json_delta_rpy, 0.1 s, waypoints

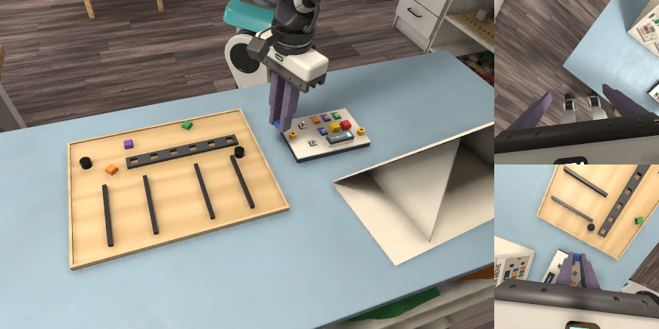R 199 -534 82, -1 0 -100, -89 45 0, 17. L 441 0 234, 0 0 -100, 0 -100 0, 128. Base. Camera 342 -1037 552, -25 60 -76, 91 41 3

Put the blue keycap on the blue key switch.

{"right": {"position": {"x": 61.9, "y": 58.5, "z": 0.0}, "rotation": {"roll": 0.2, "pitch": -0.1, "yaw": -16.5}, "grip": 0.00}, "left": {"position": {"x": -0.1, "y": 0.0, "z": 0.0}, "rotation": {"roll": -0.1, "pitch": 0.0, "yaw": 0.0}}, "base": {"forward": -0.3, "left": 0.1, "turn_left": 0.0}}
